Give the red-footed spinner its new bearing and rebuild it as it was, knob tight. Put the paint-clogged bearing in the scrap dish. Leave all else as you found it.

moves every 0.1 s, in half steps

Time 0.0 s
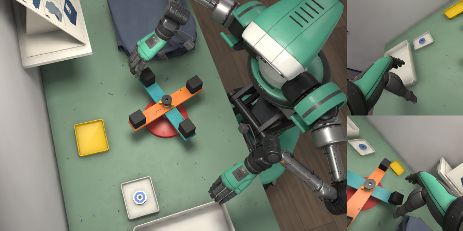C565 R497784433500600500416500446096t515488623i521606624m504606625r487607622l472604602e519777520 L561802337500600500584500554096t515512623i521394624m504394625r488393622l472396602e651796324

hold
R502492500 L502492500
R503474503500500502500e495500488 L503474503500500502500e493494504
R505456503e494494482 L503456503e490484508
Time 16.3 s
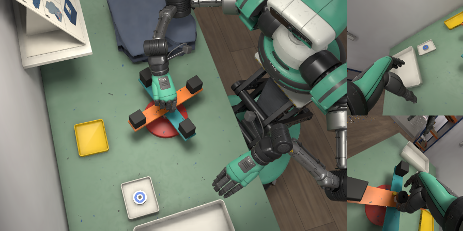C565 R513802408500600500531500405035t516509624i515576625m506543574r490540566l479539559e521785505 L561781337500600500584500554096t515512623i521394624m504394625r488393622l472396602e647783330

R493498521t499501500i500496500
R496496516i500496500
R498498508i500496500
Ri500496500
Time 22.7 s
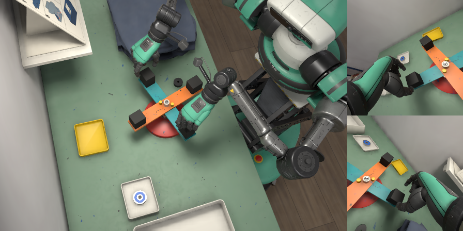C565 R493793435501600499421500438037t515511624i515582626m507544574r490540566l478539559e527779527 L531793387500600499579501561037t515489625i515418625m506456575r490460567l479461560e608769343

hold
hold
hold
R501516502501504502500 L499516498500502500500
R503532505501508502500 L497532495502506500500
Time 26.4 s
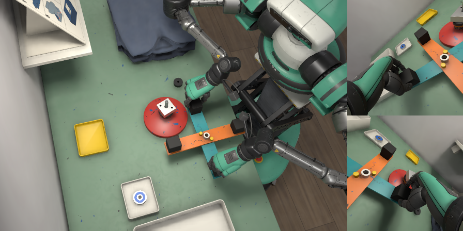C565 R539815412500600501404500470021t515521624i515569625m507545563r490542556l478541551e518771492 L558814353500600500595500530020t516478624i517430625m506455563r490457556l478458551e661776330

R542548479500510500500e504472441 L523550475500512500500
R526546486500506500500e504482458 L514548485
R512542493e503498478 L508542494
R504534499e502510492 L504534499
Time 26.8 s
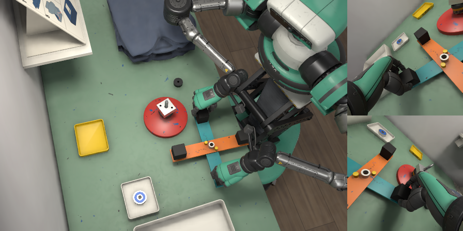C565 R545826409499600501403499475021t515521624i515569625m507545563r490542556l478541551e519768483 L562825349500600500597500525020t516478624i517430625m506455563r490457556l478458551e668777331

R502528500e500512498 L501528502
R502518500e500510498 L501520502
R500512500t502528492i504474491r500501500e500506500 L500512502t503473492i502527491
R500506500t500510498i501491498r500501500e500502500 L500506502t501490498i500509498
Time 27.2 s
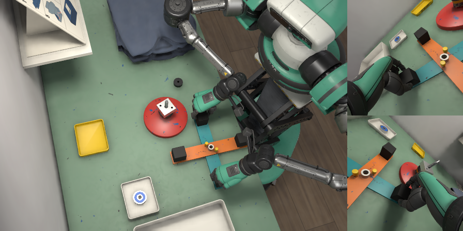C565 R545831409499600501403499475021t515521624i515569625m507545563r490542556l478541551e519770482 L562830349500600500597500525021t517478624i517430625m506455563r490457556l478458551e668778331

R500502500t500499500i500501500r500499500 Lt500501500i500499500
Rt500499500r500499500 Lt500501500
Rt501498500i501501500 Lt500502500i501499500
Rt501498500i501502500 L500502500t501502500i501499500
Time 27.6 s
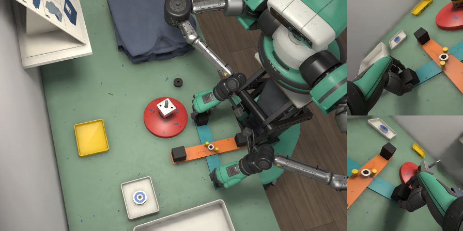C565 R545831409499600500403499475025t514518624i515572625m507545563r490542556l478541551e519770482 L562830349500600500597500525024t516480625i517427626m506455563r490457556l478458551e668778331

Rt500495500i500505500m500500502r500500501l500499501 Lt500506500i500495500m500500502r500501501l500501501
Rt500491500i500511500m500499506r500498503l501497503 Lt500511500i499488500m500501506r500501502
Rt500491500i500511500r500499506l500498505 Lt499510500i498489500m500500506r500502506l501502505
Rt500495500m500500506r500499504 Lt499506500i498494500m500500506r500501504l501501504
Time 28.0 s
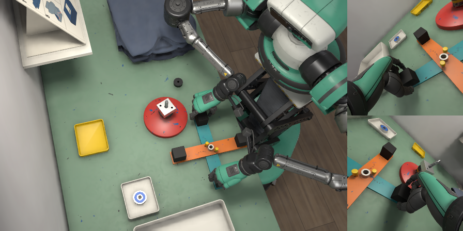C565 R545831409499600500403499475037t515510624i515582625m507544568r490540559l479539554e519770482 L562831349500600500597500525038t516490625i517417626m506456568r490458558l478459552e668778331

Rm499500505r500500503l500500502 Lt499501500m500500505r500501507l501501506
R500496500m499500505r500500502l500501503 L500496500m500501504
R500490500r500500502 L500490500r500501503l500501504
R500476500r500500502 L502484500m500500502r500500502
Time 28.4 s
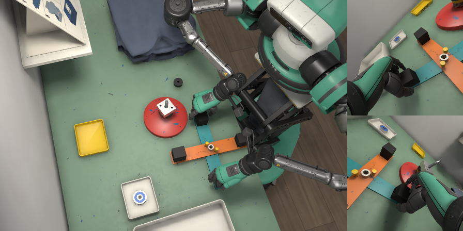C565 R545831409499600500403499475041t515509624i515584625m506544574r490540563l478540558e519770482 L562830349500600500597500525040t515491625i515415626m506457573r490460565l479461559e668778331

R502456500r500500502l501500501 L502476500m500500501r500500501
R498436501498500500500t500498500i500502500r500500502 L498462500
R486418505495496497500r500500502l501500501e496462534 L494446499
R473408508489490493500t500499500l500499501e496458561 L483440492503494503500
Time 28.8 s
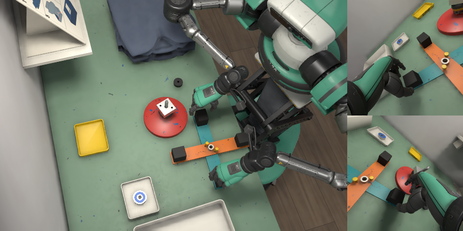C565 R544818409500600498403500474043t515507624i515586625m506544574r490540565l479540559e519764486 L562822349500600500597500525040t515491625i515415626m506457574r490460566l478461560e667776331

R460402511485486492500 L465448481512478509500
R447404514482482491500 L449460471518464512500
R437410516478480490500 L439470465521456515500
R425430519478480490500 L433474463521454515500
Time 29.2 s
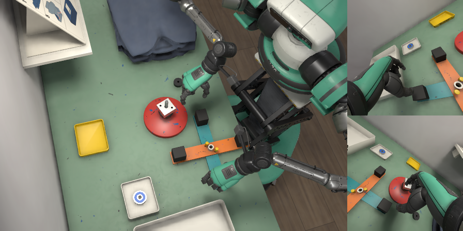C565 R534797411507599486407501462043t515507624i515586625m506544574r490540566l478539560e520760506 L551813344491599511588503547040t515491625i515415626m506457574r490460566l478461560e660778330

R413472520480482491500 L431476463521456515500e447508497
R407518521480482489500 L431476463521456517500
R413556518478480489500 L433476461521456517500
R428572516480482491500 L440480467519460515500
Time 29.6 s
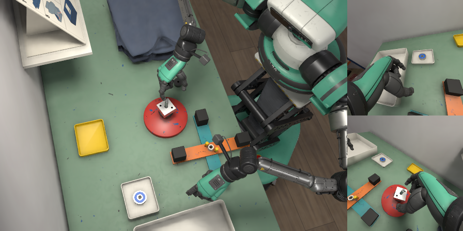C565 R515799415518594473414502449043t515507624i515586625m506544574r490540566l478539560e525766526 L536808336474594521568503573040t515491625i515415626m506457574r490460566l478461560e649780330

R448564512485488494500 L453482474514468512500
R467548508489492495500 L469488482508478508500
R485530504 L484492490505488505500
R493514502496498499500 L493496496501494502500
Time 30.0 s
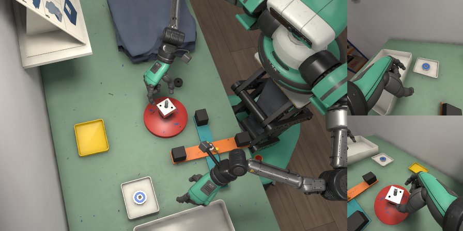C565 R507809417524591466418500443043t515507624i515586625m506544574r490540566l478539560e528771532 L528805332465591523554500584040t515491625i515415626m506457574r490460566l478461560e642781330

hold
R500502500
L500500500500500500500
hold
hold
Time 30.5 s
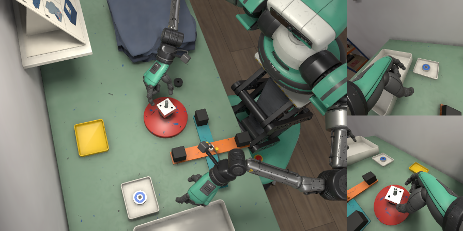C565 R507810417524591465418500443043t515507624i515586625m506544574r490540566l478539560e529771532 L527805332464591523553500585040t515491625i515415626m506457574r490460566l478461560e641781331

R512514486e493498486
R521530474
R520538476
R514538485t500503500i500497500
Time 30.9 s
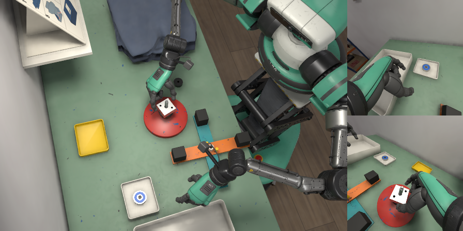C565 R510815413524591466418500443043t515507624i515586625m506544574r490540566l478539560e527772529 L527805332464591523553500585040t515491625i515415626m506457574r490460566l478461560e641781331

R508524492t500508500i500491500
R503512497t500512500i500488500
Rt500511500i500488500 L502498500
Rt500499500i500498500
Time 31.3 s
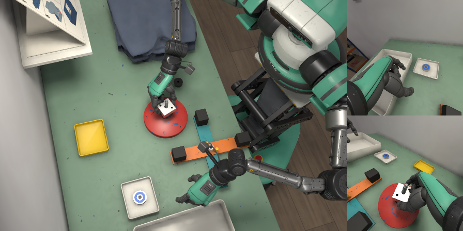C565 R511818412524591465418500443032t515514625i515578626m506544574r490540566l478539560e527773528 L527805332464591522553500585040t515491625i515415626m506457574r490460566l478461560e641781331

Rt501505499i501494499m500500499r500500499l501500499
Rt501512499i501487498m501500497r500500497l501500497
R502496500t501517498i501484497
R502472500m500500497r500500497l501500497
R500444500t501519497i502482497m500500497r500500497l501500497
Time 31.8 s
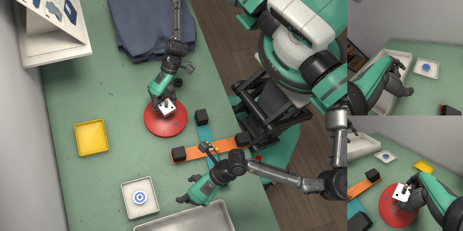C565 R511817412524591466418500443031t515515624i514576625m507544571r490540563l479539557e526773528 L527805332464591523553500585040t515491625i515415626m506457574r490460566l478461560e641781331

R500426500500500500500m500500497r500500497
R502422500m500500497r500500497l500500498
R502428500m500500497r500500497l500500498
R498440500e497476495
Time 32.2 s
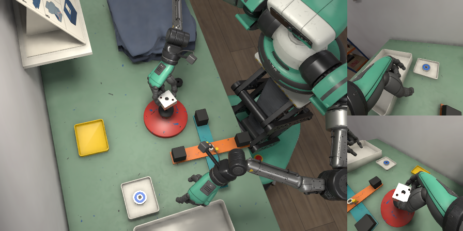C565 R511801412524591465418500443030t515515624i515576625m506544567r491540559l479539554e526769527 L527805332464591523553500585040t515491625i515415626m506457574r490460566l478461560e641781331

R493450496i502481496m500500497r499501498l500501498
R481460493
R459490482
R435522472m500501498r500501499l500501499
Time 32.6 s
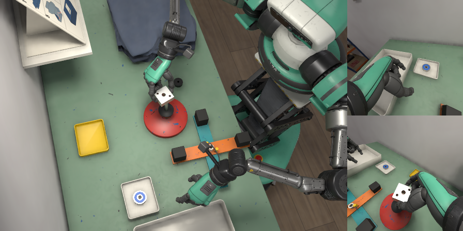C565 R506794410524591465418500443030t515515624i514576625m506544564r490541557l479540552e525766524 L528805332464591522553500585040t515491625i515415626m506457574r490460566l478461560e641781331

R426548468
R427560468
R435570470r500502499l500501500
R441576473e490522465
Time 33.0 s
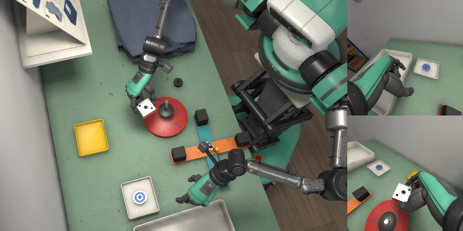C565 R491806403525591466418501442031t515515624i514576625m506545563r490542556l478541551e521771516 L527805332464591522553500585040t515491625i515415626m506457574r490460566l478461560e641781331

R444580476e492520465
R446580477
R454578479
R461574482
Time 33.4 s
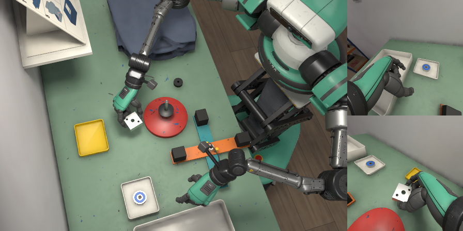C565 R480823398525591466418501442031t515515624i514576625m506545563r490543556l478542551e520776508 L527805332464591522553500585040t515491625i515415626m506457574r490460566l478461560e641781331

R474562490
R487552495
R494546499
R498540500t500514498i502486498
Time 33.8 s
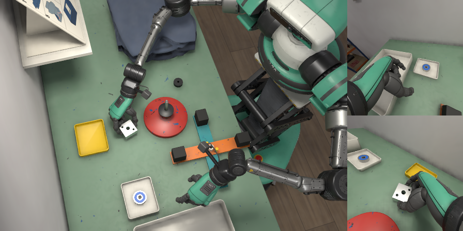C565 R476836396524591466418500442031t515515624i514576625m506545563r490543556l478542551e520781503 L527805332464591523553500585040t515491625i515415626m506457574r490460566l478461560e641781331

R500526502t500505500i501495500
R501510502t500499500i500501500
R502502500i500501500
Rt501498500i500502500
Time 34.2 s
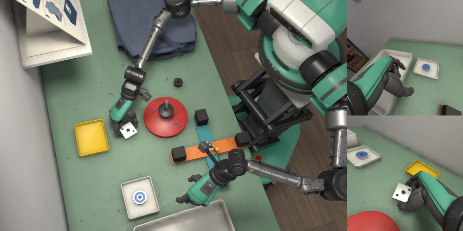C565 R476839396524591466418500443034t514513625i514578625m506545563r490543556l478542551e520783503 L527805332464591523553500585040t515491625i515415626m506457574r490460566l478461560e641781331

Rt500498500i500502500
Rt500494500i500506500m500500502r500499501l500499501
Rt500493500i500509500m500499506r500500503l501498503
R500492502t500495500m500498507r500499504l501498505
